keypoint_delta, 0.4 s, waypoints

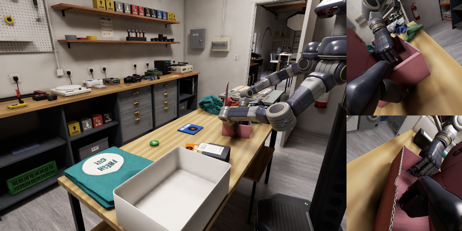R 451 519 1221, 0 100 1, -56 0 -83, 0, tips 13 44 123, 20 49 125, 4 50 125, -12 51 121, -28 53 109. L 387 515 1101, 24 97 11, -42 20 -88, 5, tips 17 -42 123, 21 -63 125, 4 -62 124, -12 -61 121, -28 -63 109. Base. Camera 1336, 0 33 94, 100 1 0

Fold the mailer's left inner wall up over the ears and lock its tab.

R509501482503501504498501496t505516494i500491496m501496498r500500500l500500500 L507501482506498508501499499t501484493i500509497m500501500r500499500l500501500 B500500500
